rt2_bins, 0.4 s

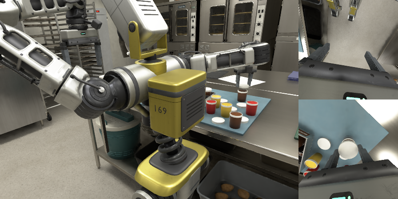R -57 -683 115, 0 0 -100, -68 -73 0, 58. L 256 114 347, 0 0 -100, 0 100 0, 110. Base. Camera -385 469 465, 64 -68 -36, -74 -67 -6

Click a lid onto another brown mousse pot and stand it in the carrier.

0 128 128 105 128 128 128 144 128 128 128 128 128 128 0 128 128 128
